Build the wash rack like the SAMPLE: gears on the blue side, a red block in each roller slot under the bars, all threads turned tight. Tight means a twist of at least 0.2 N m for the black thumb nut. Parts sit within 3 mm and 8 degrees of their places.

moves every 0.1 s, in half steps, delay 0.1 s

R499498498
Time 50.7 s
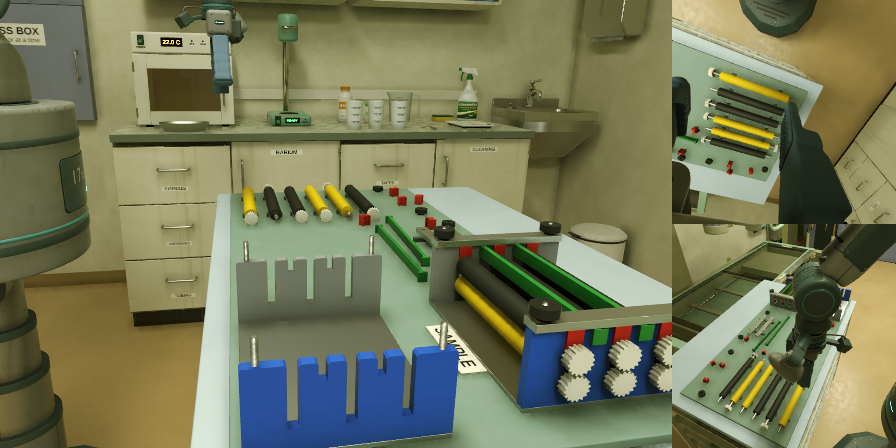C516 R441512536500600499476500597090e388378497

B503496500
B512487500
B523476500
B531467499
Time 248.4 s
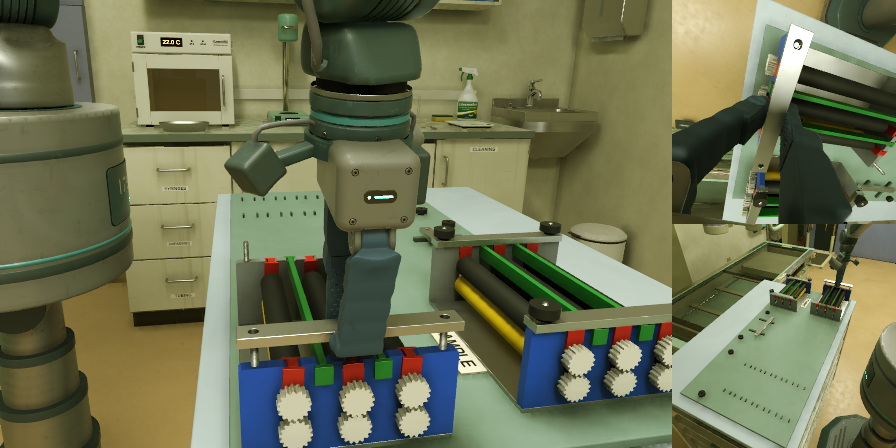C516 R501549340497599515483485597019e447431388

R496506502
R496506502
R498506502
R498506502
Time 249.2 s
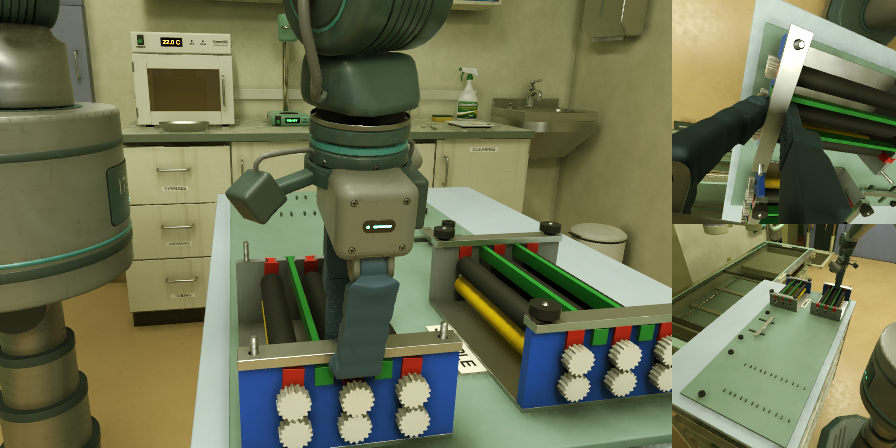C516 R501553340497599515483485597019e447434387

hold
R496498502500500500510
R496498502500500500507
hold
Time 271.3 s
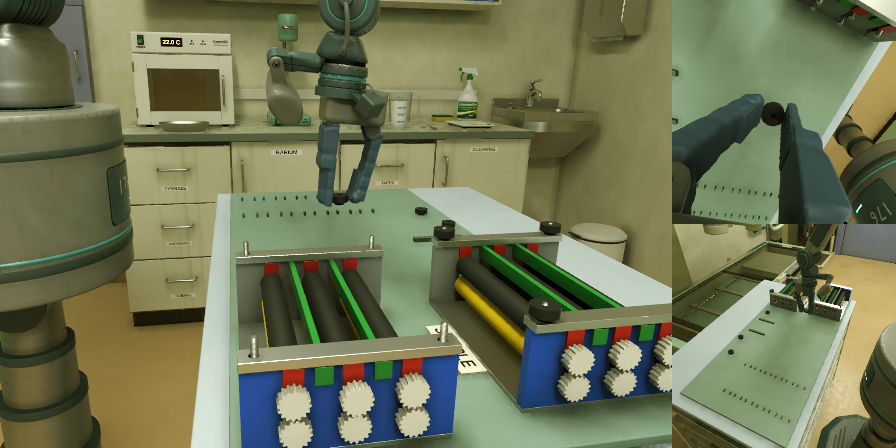C516 R497544424490599499404490475024e452400439

R477482375496490499500
R477484374496488499500
R475482374498488501500
R474482373498488501500
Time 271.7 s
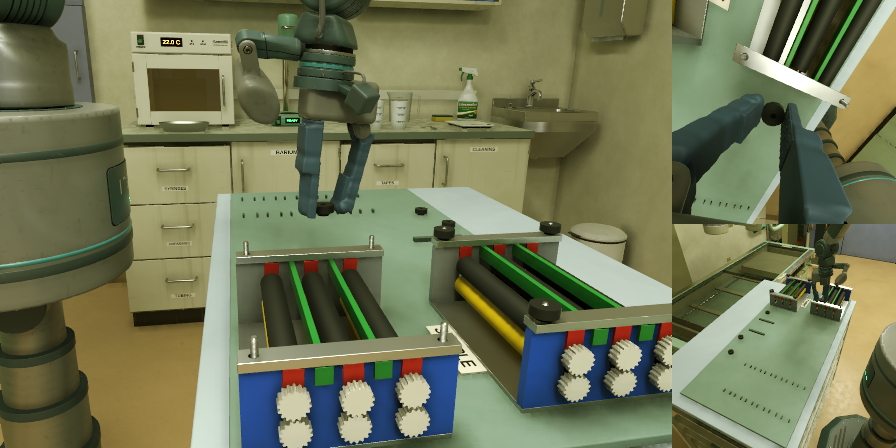C516 R491540394490599497406490467024e446399422

R476482374498488501500
R477482375498488499500
R476482373498488499500
R474482373496488499500
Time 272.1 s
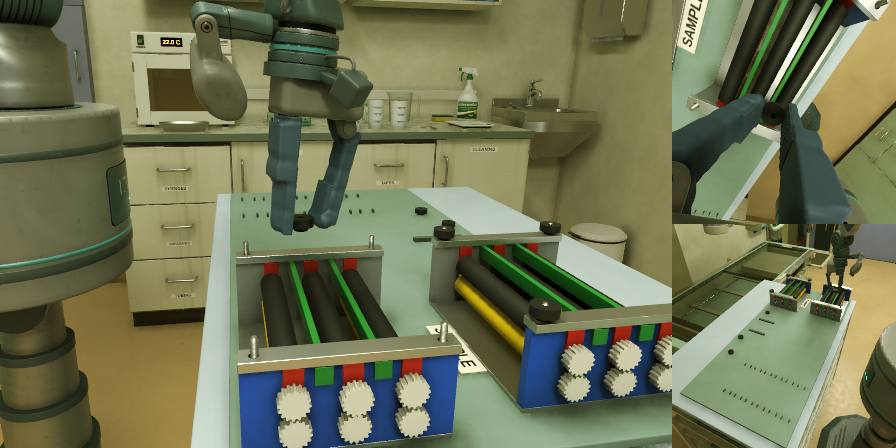C516 R486537371490599497409490459024e442401412

R474484376496488500500
R475488379497490501500
R478500392497490501500
R482516410498492499500
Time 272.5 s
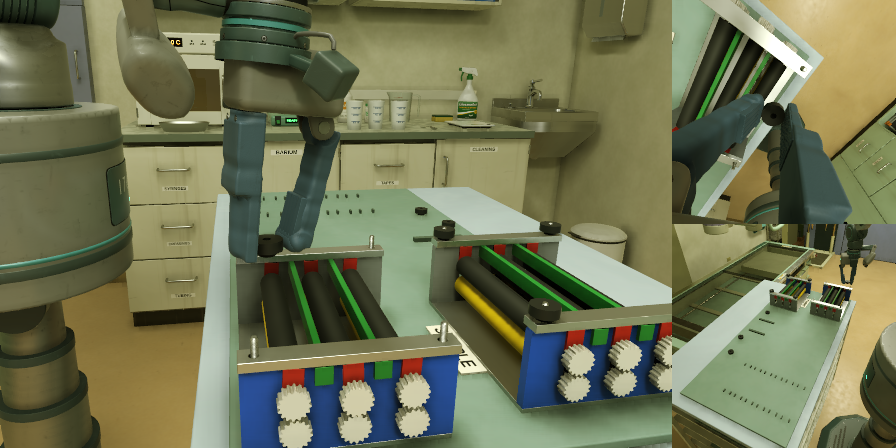C516 R481535345491599496413490452024e437406400

R489524446
R494524477497498501500
R497514496
hold
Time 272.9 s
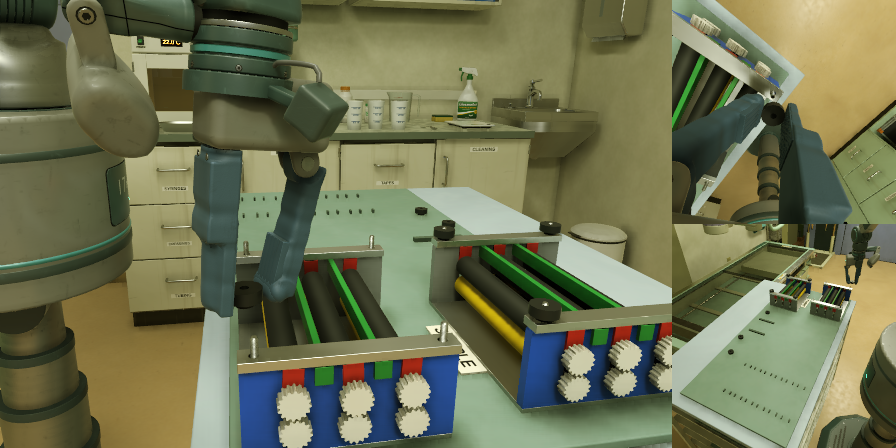C516 R479541334490599495415489449024e437413392

R499496502
hold
hold
hold
R498498504
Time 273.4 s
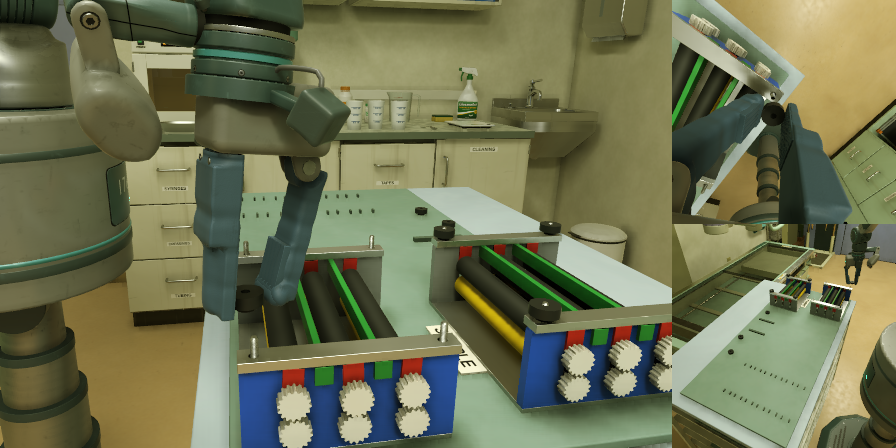C516 R479541334490599494415489449024e437413392

R497498505
R497498505
hold
hold
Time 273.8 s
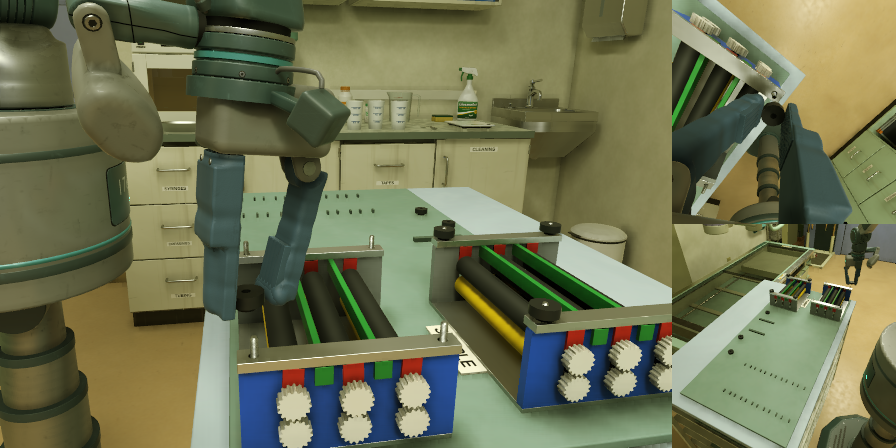C516 R479541335490599494415489449024e437413392

hold
R497500501
R499504497
R502506496
R503506495
R500506496
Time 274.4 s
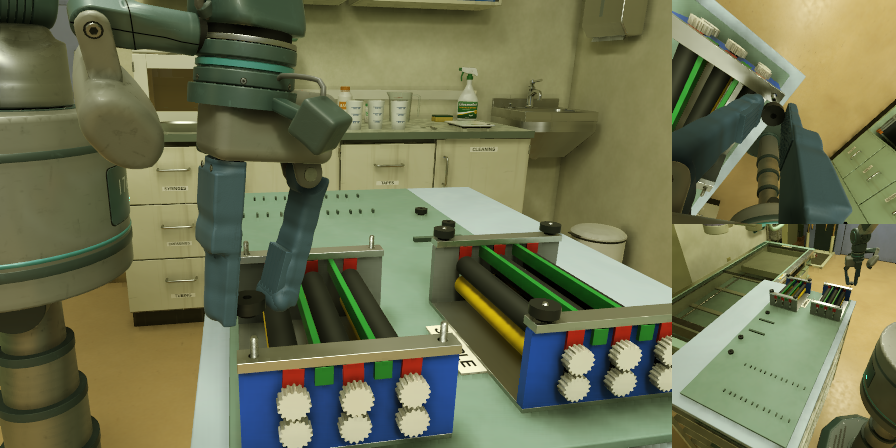C516 R480542334490599494415489449024e438414392

R500506496
R500506496
R501506498
R497504501
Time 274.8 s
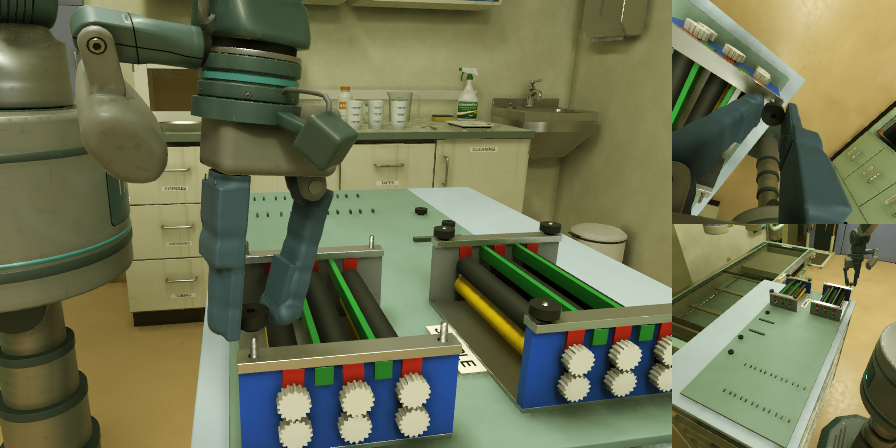C516 R480544333490599494415489449024e439417390

R496506503
R497508501
R499510502
R496510503
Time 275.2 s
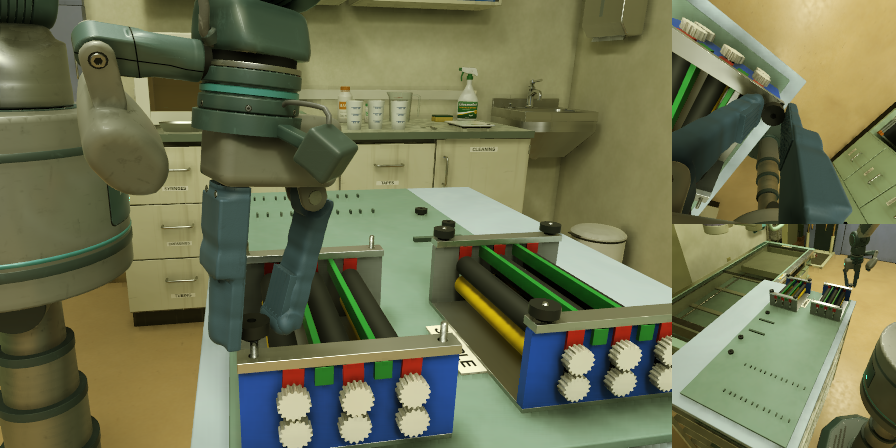C516 R481546333491599494415489449024e439417390

R496510503
R497508501
hold
R497496501
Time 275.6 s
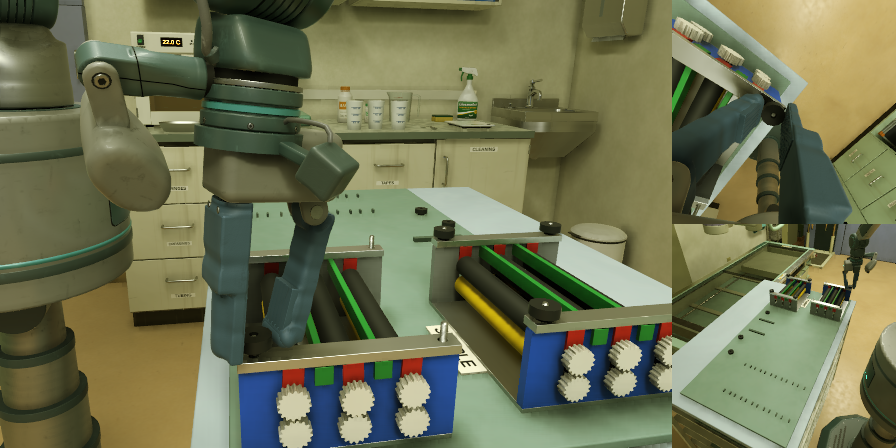C516 R481548333491599494414489449024e439419389

R496496503
hold
hold
hold
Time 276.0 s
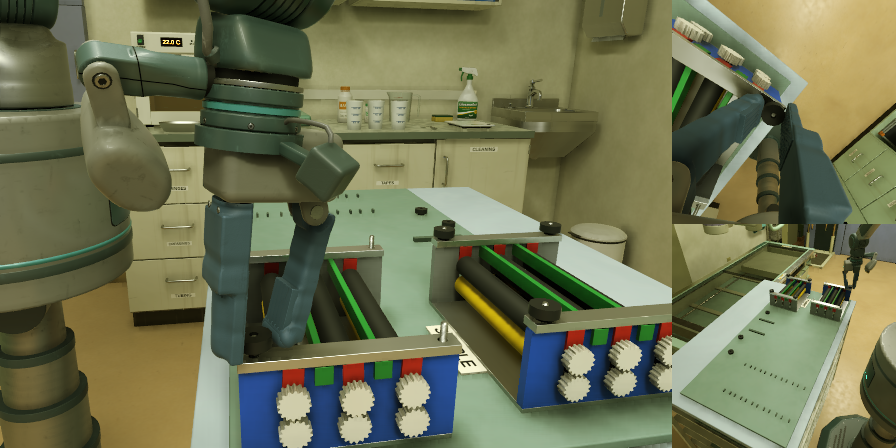C516 R481548333490599494414489449024e439419389

hold
hold
hold
R496496503500506500500
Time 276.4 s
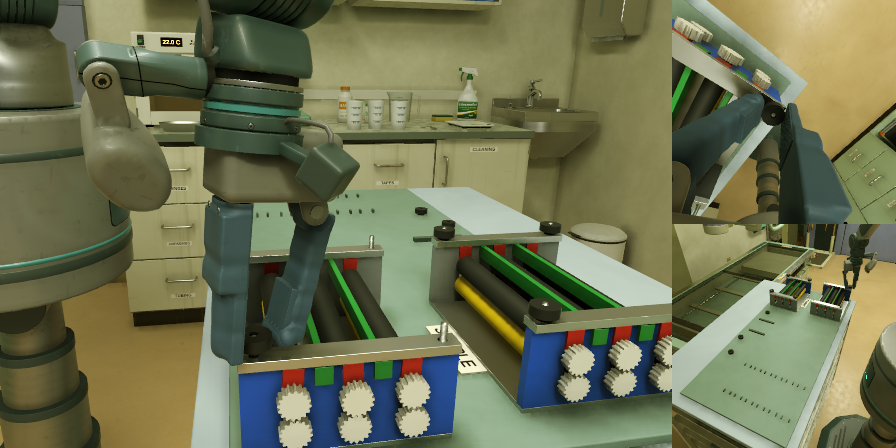C516 R481548333490599494414489449024e439419389

R495496506500530500500
R493496510500562500500
R495496513501590498500
R496496516500608498500
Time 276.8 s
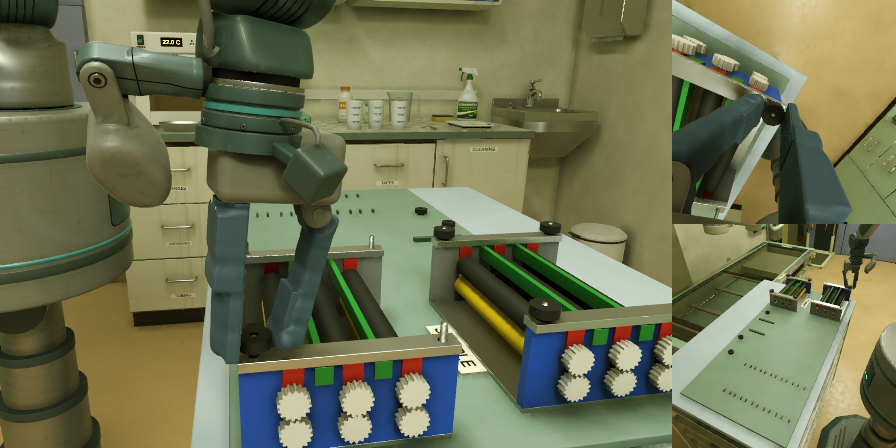C516 R480548334489599496405489470024e440419389

R501496516502614498500
R502496514502616500500
R507496512502616499500
R508496512502616499500
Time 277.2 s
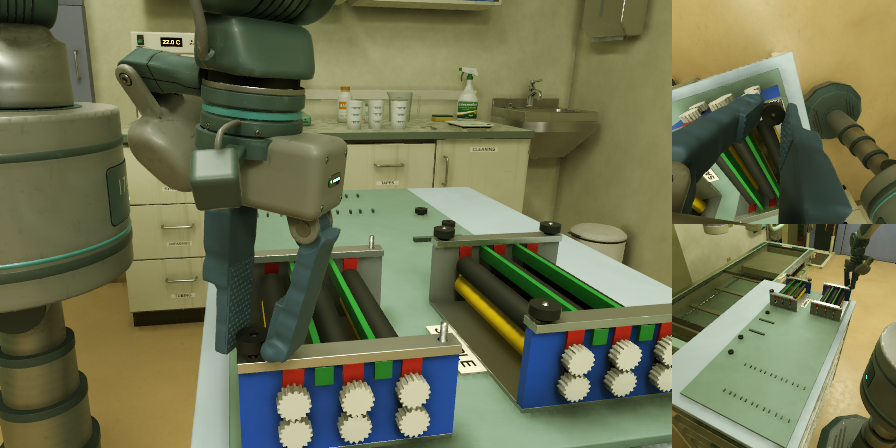C516 R481548336490599505413489549024e439421388

R510496507501616499500
R511496505501616498500
R510496502500616500500
R510496499500616500500
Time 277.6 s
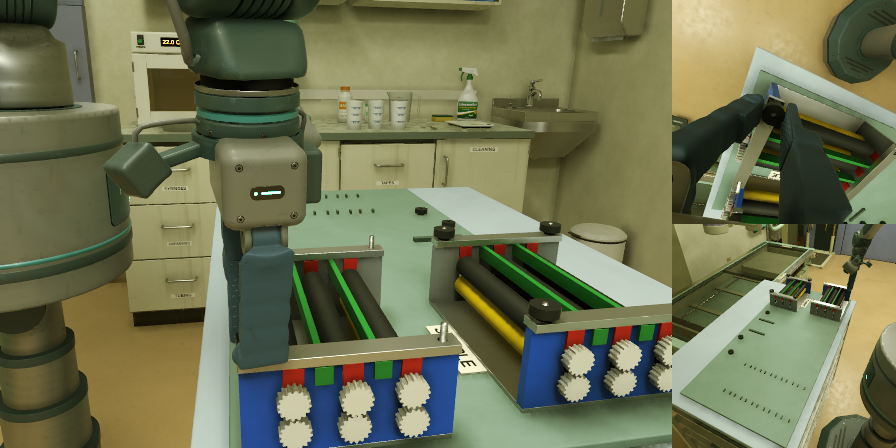C516 R483548338498599511480489597024e438421386

R510496495502616498500
R508496493501614498500
R506496490502614499500
R504496489502616499500
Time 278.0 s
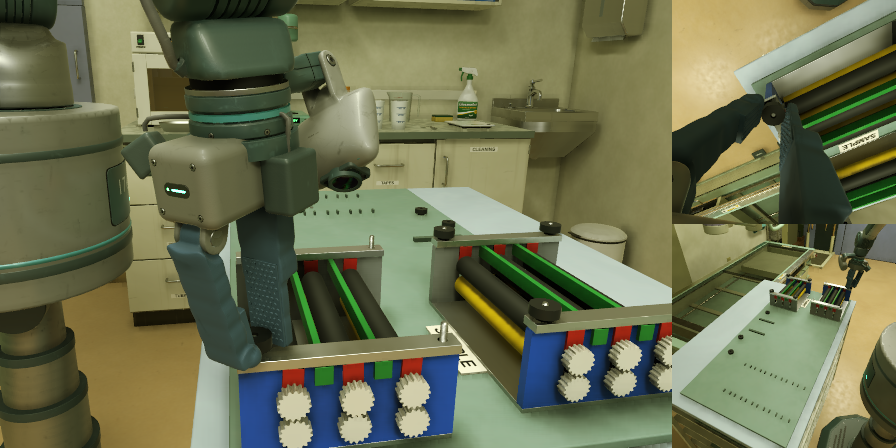C516 R486548337507599509561489579024e436420386

R501496488501616498500
R499496487501616498500
R495496487500616498500
R492496488500616498500
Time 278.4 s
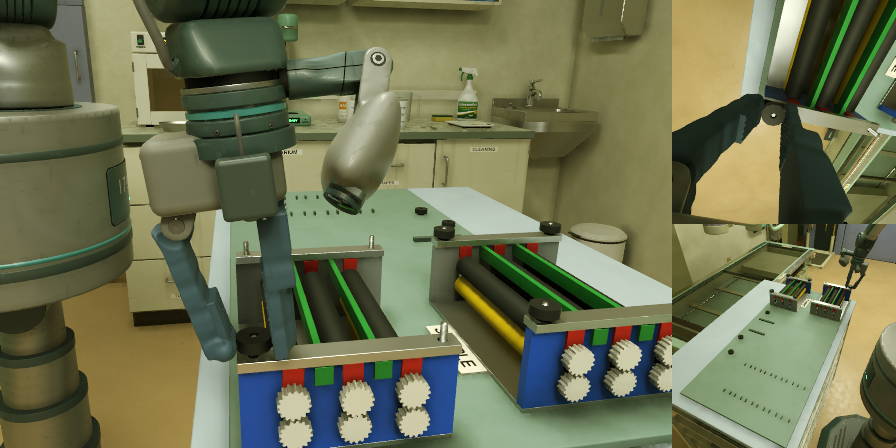C516 R487548334511599501599489505024e436418387

R489498488500616498500
R487498491500614500500
R485498494500614500500
R483498496501616498500
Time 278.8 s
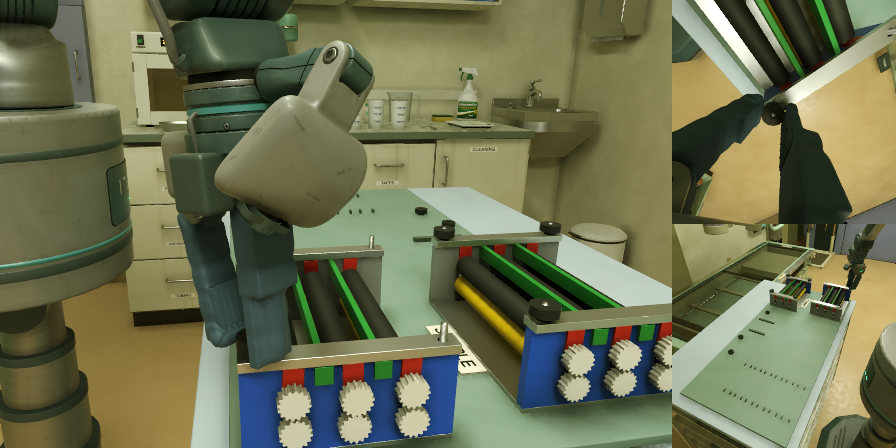C516 R486548332508599492569489428024e437416389

R482498500501616498500
R483498501500614500500
R484498503500600500500
R486498504500578500510
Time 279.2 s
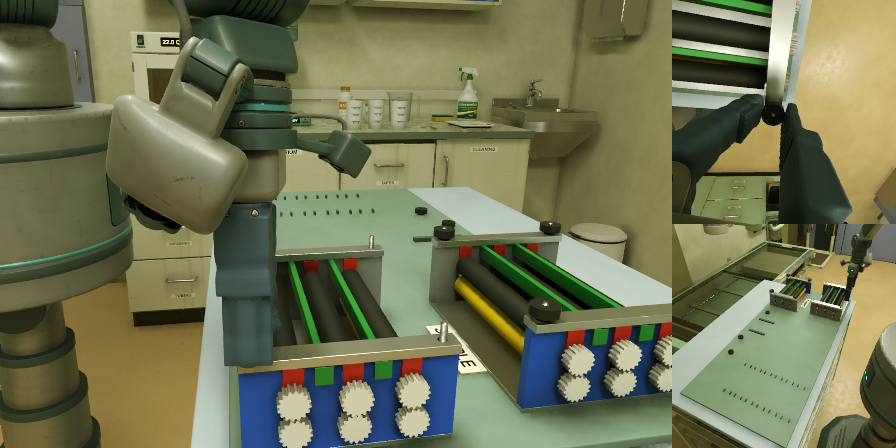C516 R483548331500599489491489401024e438417390

R491498503500544500505
R495498503501516502500
R498496504
R499496503500500500500
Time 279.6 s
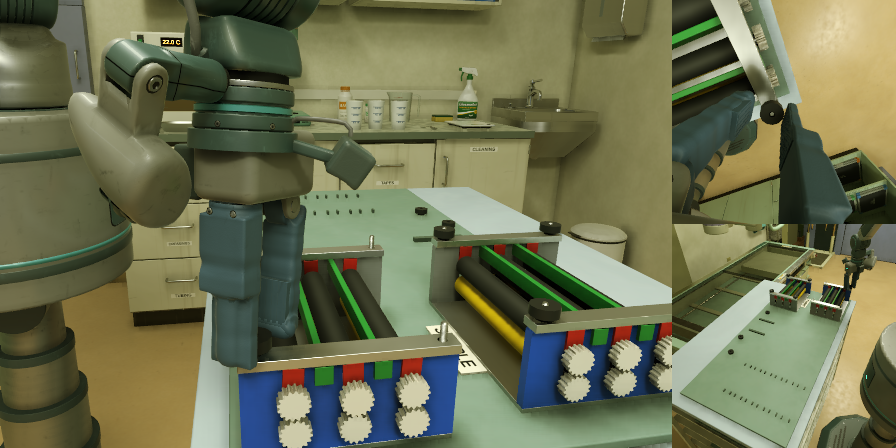C516 R481548331495599490455489411030e439418390

hold
hold
hold
hold
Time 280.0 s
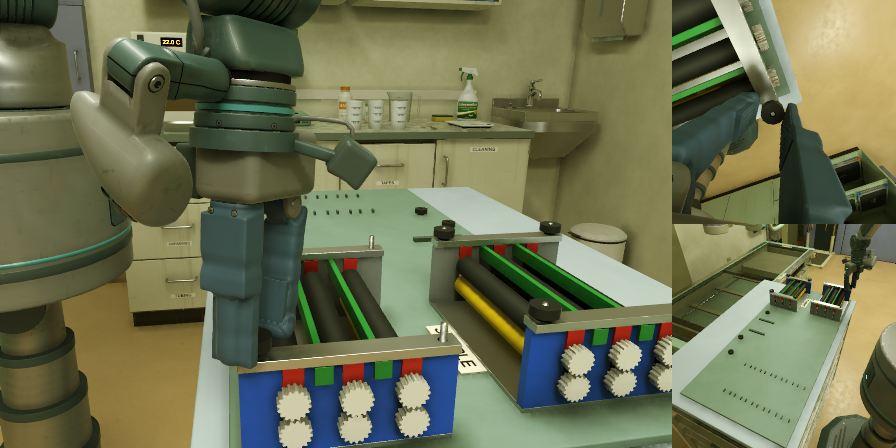C516 R482548331495599490455489411030e439418390

R503494498500468500500
R509492495502434499500
R512490497502408499500
R512490498500392500500
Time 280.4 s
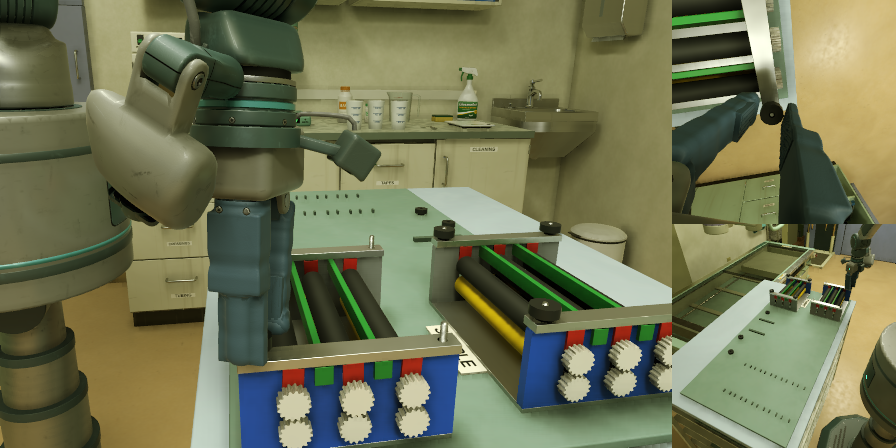C516 R484547331499600490495490401030e438417389

R512492503498384500500
R513494507498384500500
R511496512500384500500
R508498514500384500500
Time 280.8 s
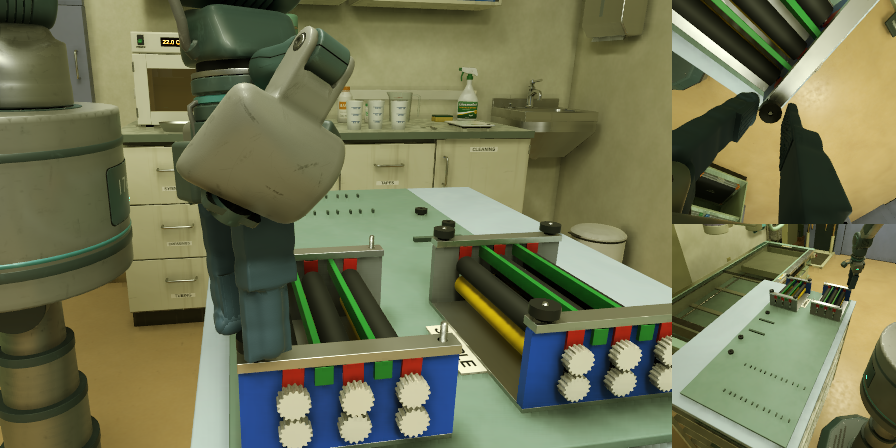C516 R487547332507599493572490431030e437416389

R505498515499382499500
R501496516499382498500
R499496518500382500500
R495498519500382500500
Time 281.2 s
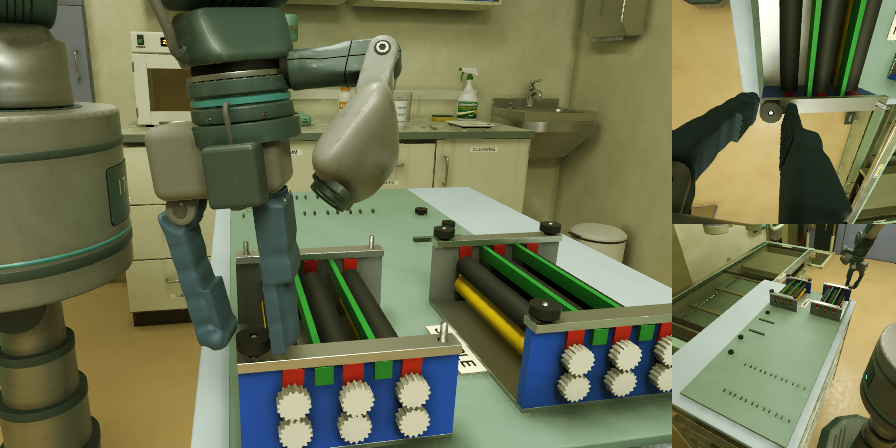C516 R488547334510599499599490500030e436416388

R493498518500384500500
R489496516500384500500
R486496513500382500500
R484498510500382500500
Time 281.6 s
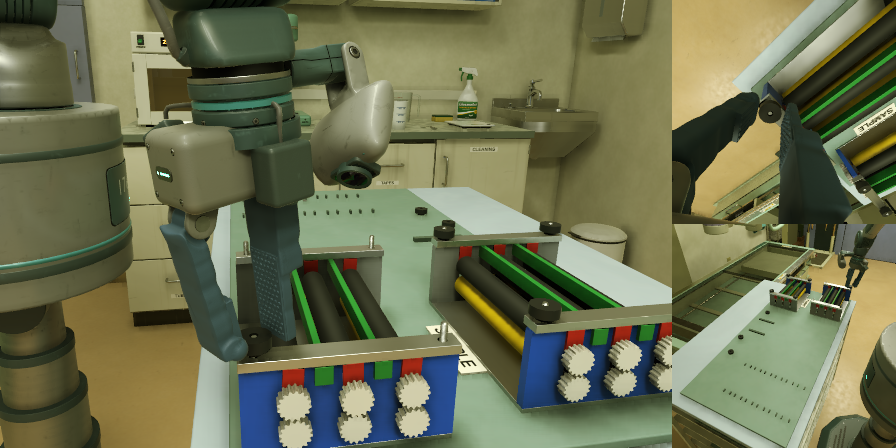C516 R486547338506599508556490582030e436418387

R482498506500384500500
R481498502498384501500
R482496500498384500500
R482496498500384500500
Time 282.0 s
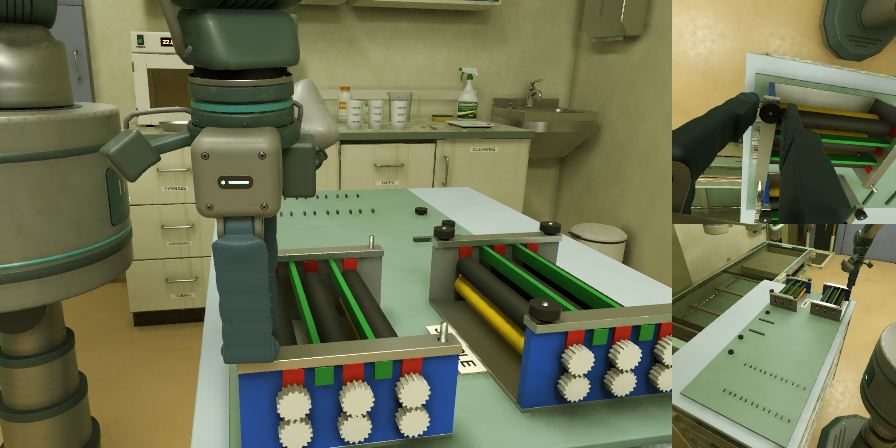C516 R483547338499599510484490598030e437419387

R483496494500384502500
R485498489497384501500
R490502487499384502500
R491504487498384501500
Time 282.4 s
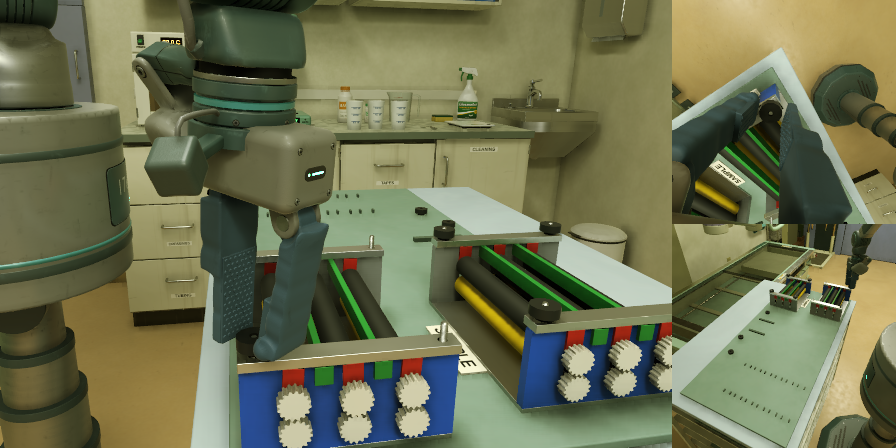C516 R480547336492600505415490552030e438420388

R495506487498382501500
R499504488498386501500
R503500490500400500500
R505498493500420500471
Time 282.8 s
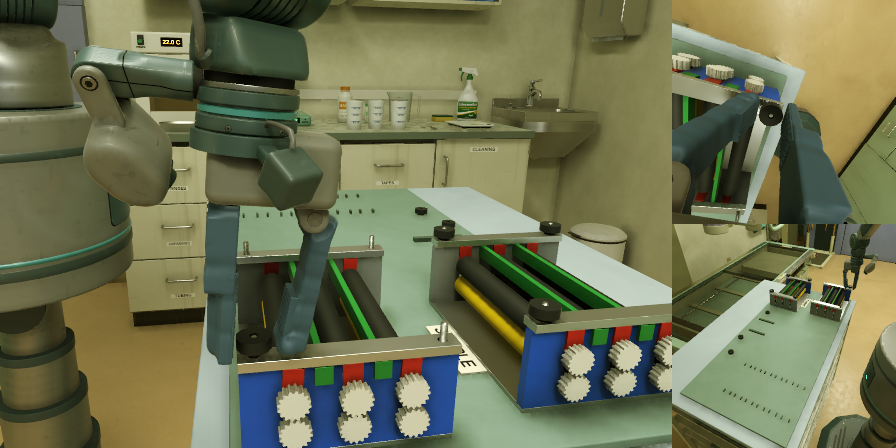C516 R480548333490599497405490470030e439420388

R501498496498454499500
hold
hold
hold
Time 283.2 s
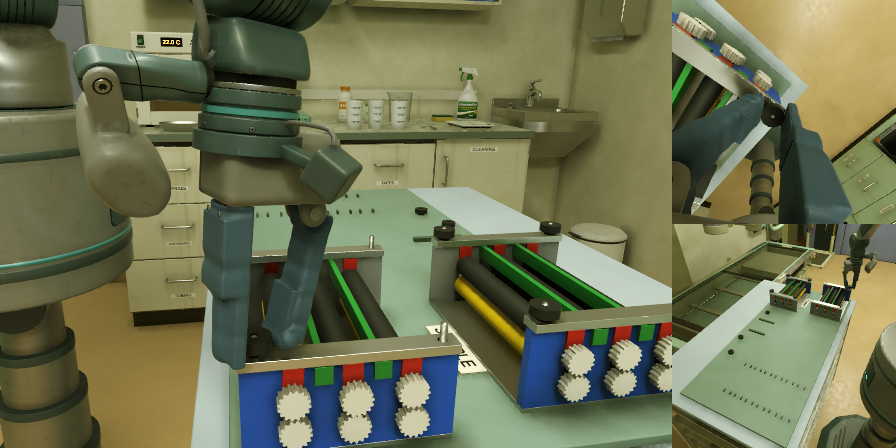C516 R481549332492599494417490445025e439419389

hold
R495496504500532500500
R493496508500566500500
R494496513501592498500
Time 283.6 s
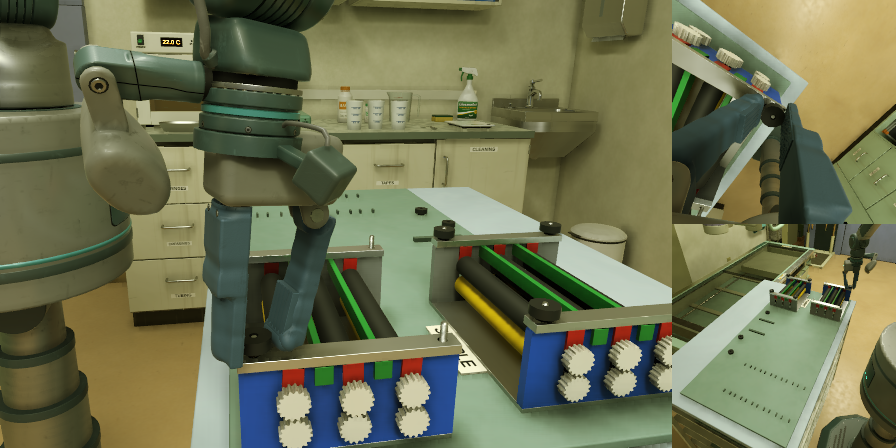C516 R481549333491599495410489458024e439419389

R496496513502608499500
R498496516502616498500
R501496514500616500500
R504496513500616500500
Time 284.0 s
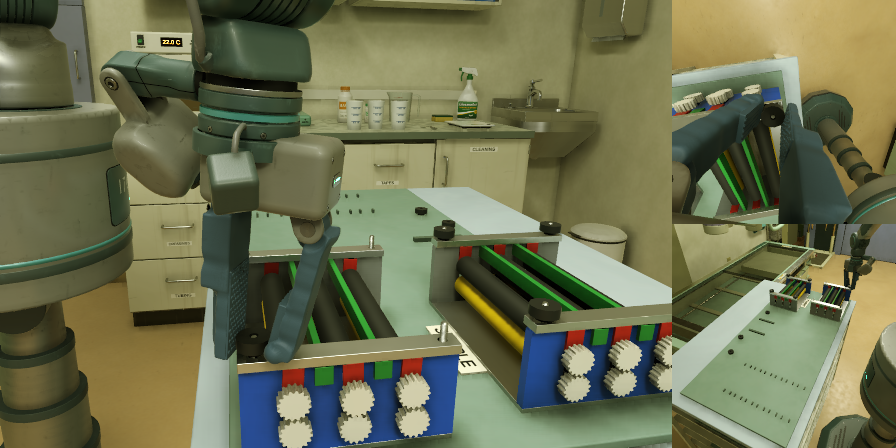C516 R481549336491599504411490545024e439421388

R507496512502618499500
R508496509501618499500
R510496507501616498500
R511496505501616498500
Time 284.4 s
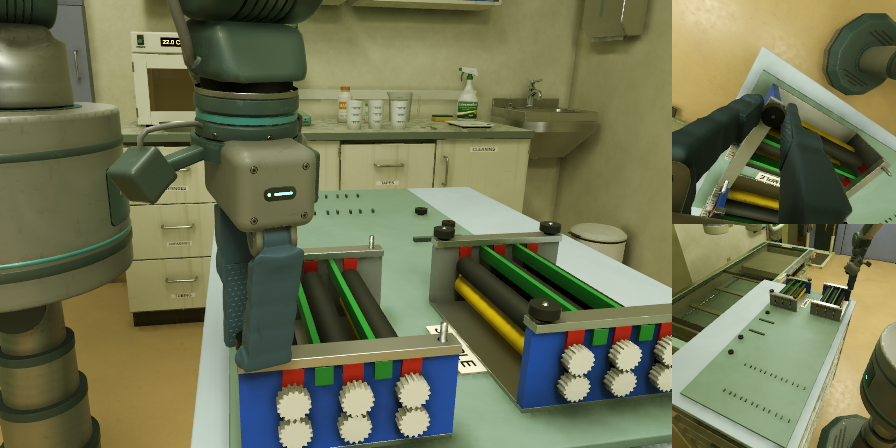C516 R483549338496599510467490594024e438421387

R512496502500616498500
R510496500502616498500
R509496496502616499500
R508496494502618499500
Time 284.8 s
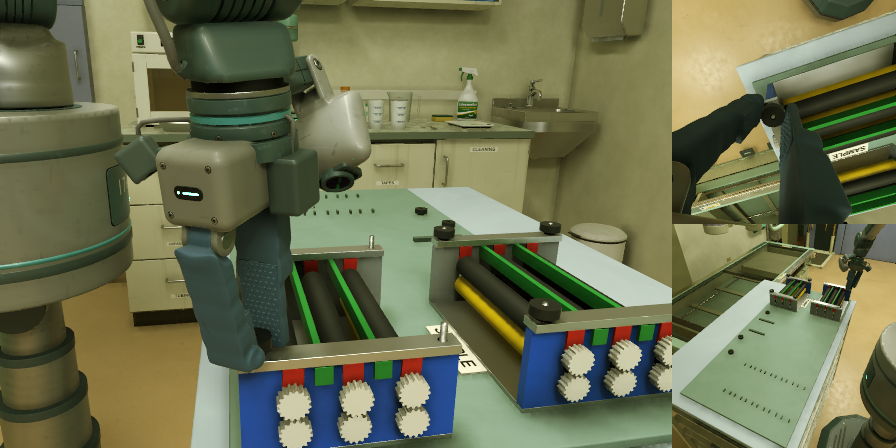C516 R485549337505599509550490586024e437420386

R506496492502618499500
R503496490501616498500
R502496487501616498500
R499496487500616498500
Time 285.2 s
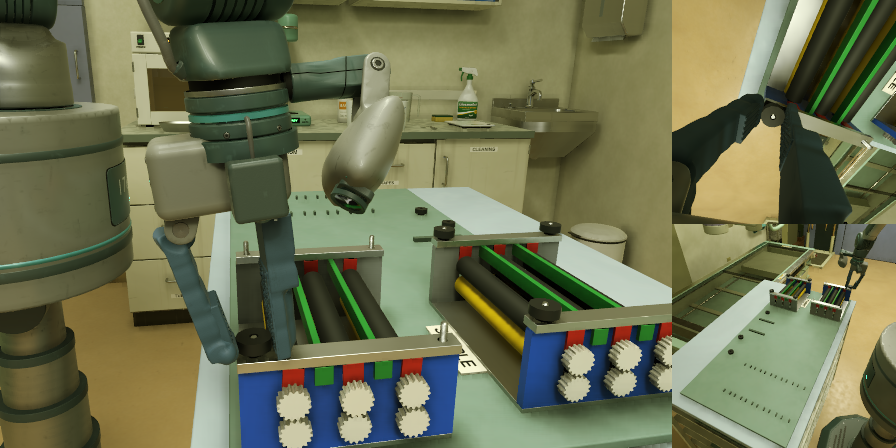C516 R487549335510600502598490518024e436418387

R496496488500616498500
R492496489500618498500
R489496490501618497500
R487496492500616497500
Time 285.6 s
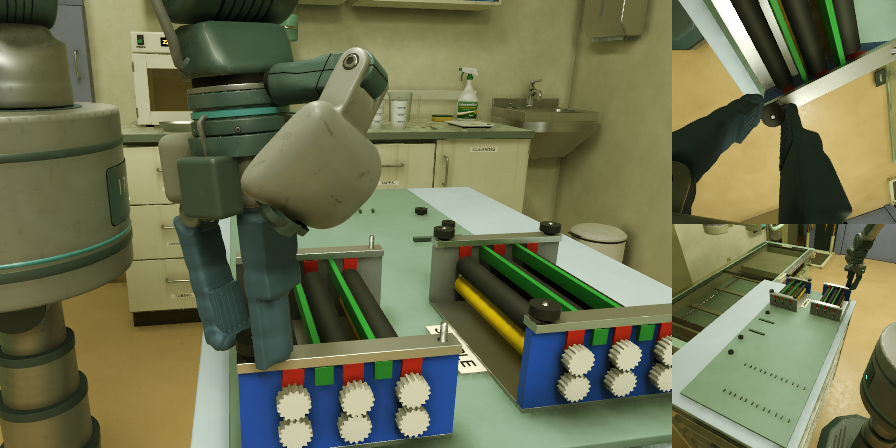C516 R486549332508599494577490437024e437417388

R486496495500616500500
R484496496500618500500
R484496499500616500500
R486496503500600500500
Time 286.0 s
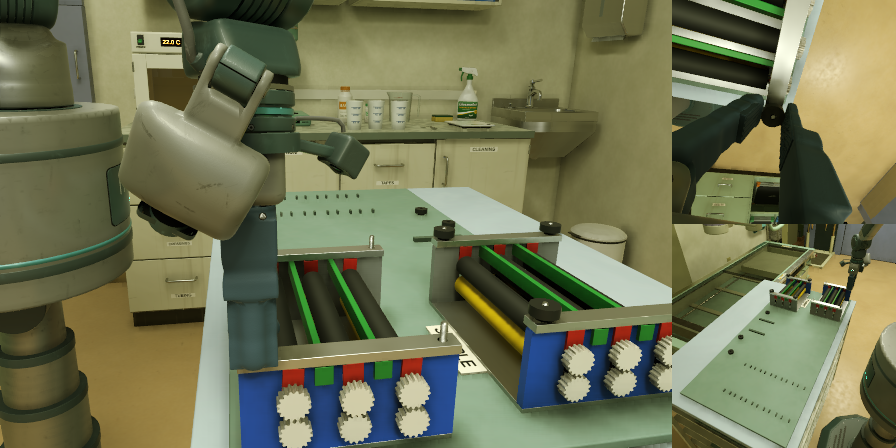C516 R484549331500599490502490401024e438417389

R488496504500580500510
R492496502500546500505
R496496502500516500500
hold
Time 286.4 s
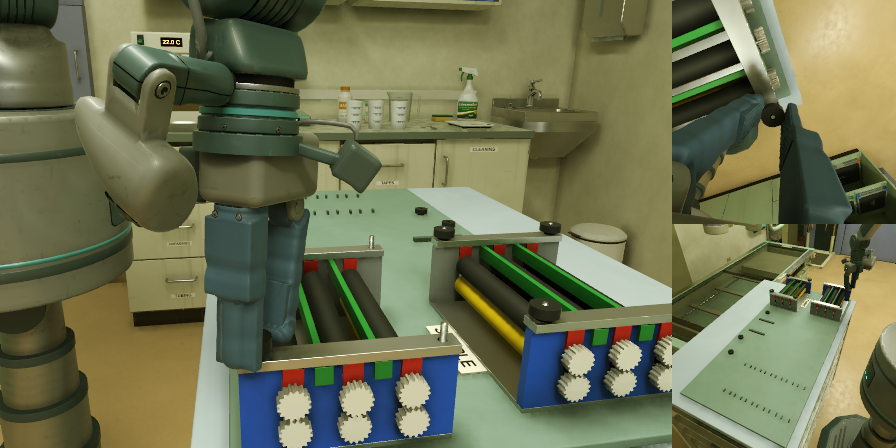C516 R482549331495599491456490411024e439418389

hold
hold
hold
R497498502
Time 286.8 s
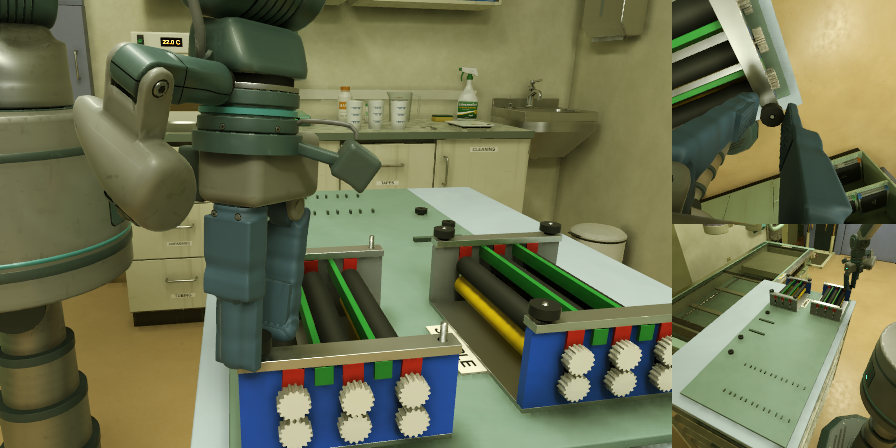C516 R482549331495599491456490411030e439418389

hold
hold
hold
hold
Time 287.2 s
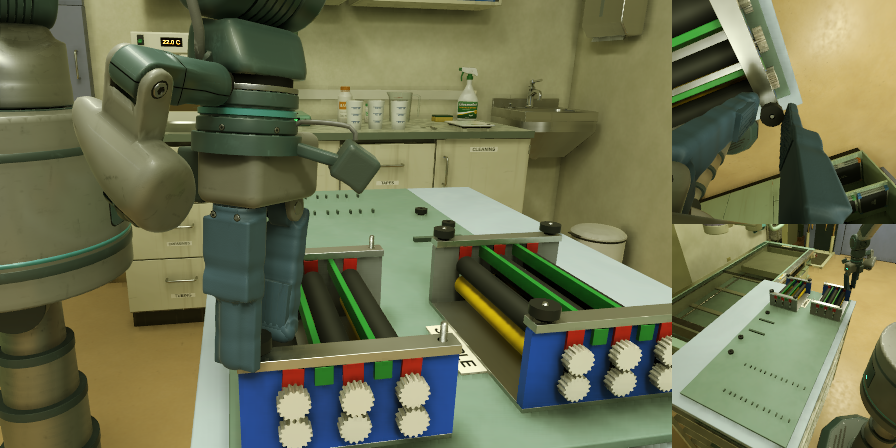C516 R482549331495599491456490411030e439418389

R502492499499470498500
R505488497499436498500
R510486498500408500500
R513490500498392501500
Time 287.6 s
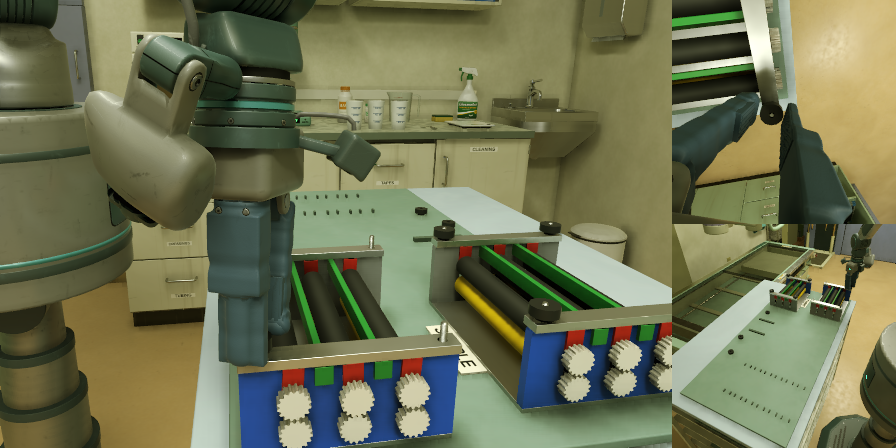C516 R483547331500599490495490401030e438417390

R514492502498384500500
R511494507500382500500
R510496509500382500500
R508498514498384499500
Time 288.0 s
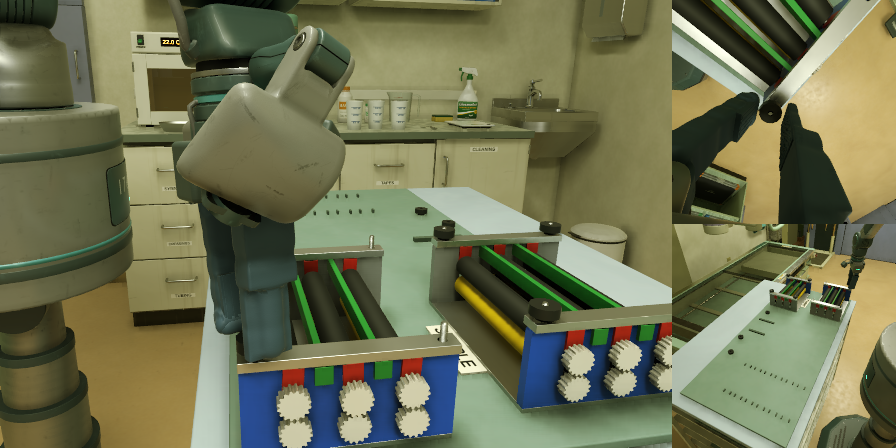C516 R486547331506599492565490424030e437416389

R506498517499384499500
R503496518500382500500
R498496516500382500500
R495498517500384500500
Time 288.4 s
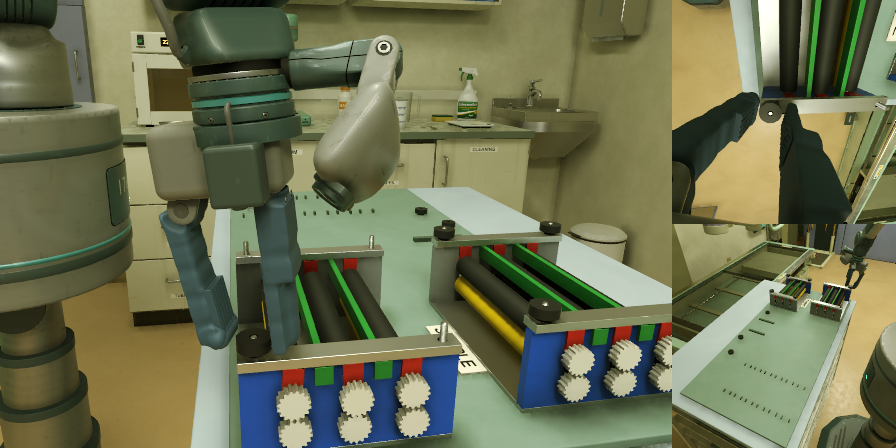C516 R488547334510599500599490500030e436417388

R491498518500384500500
R490498516500382500500
R486496513500382500500
R484496510500384500500
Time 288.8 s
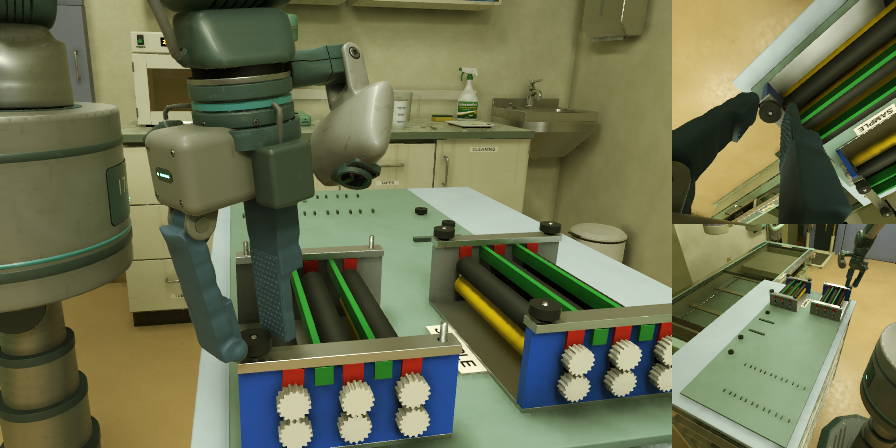C516 R486547337507599508564490576030e436418387

R482496506500384500500
R482498504498382501500
R482498500498382500500
R482498498500384500500
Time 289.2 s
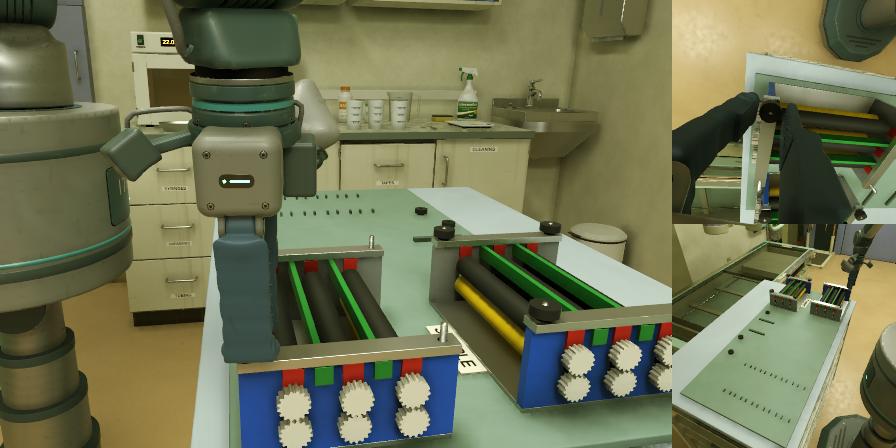C516 R483547338499599510484490598030e437419387

R483496492500384500500
R485498489499384502500
R488500489499384502500
R492504488498384501500
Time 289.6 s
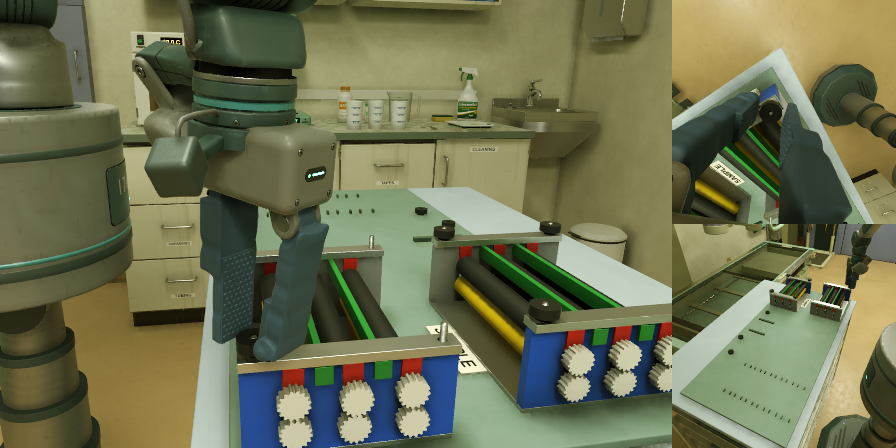C516 R480547336491599505410490542030e439420388

R497506486497384499500
R499504488498386501500
R501500490498400500500
R503498492500422500470
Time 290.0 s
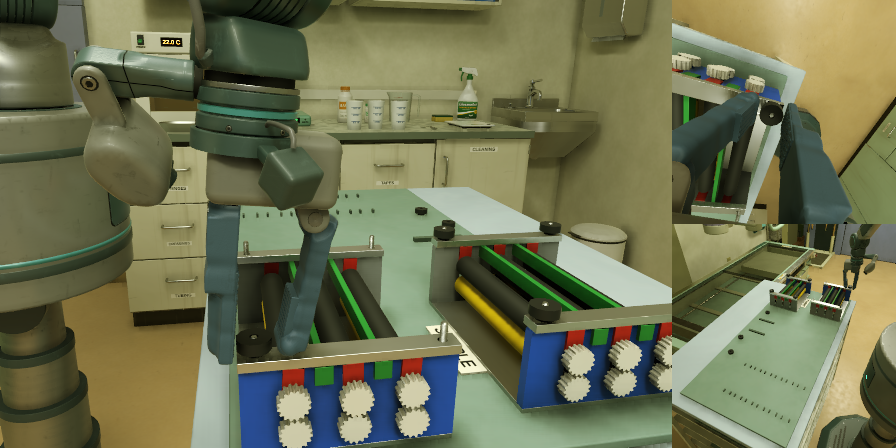C516 R480548333490599497405490470030e439420388

R501498496500454500500
hold
hold
hold
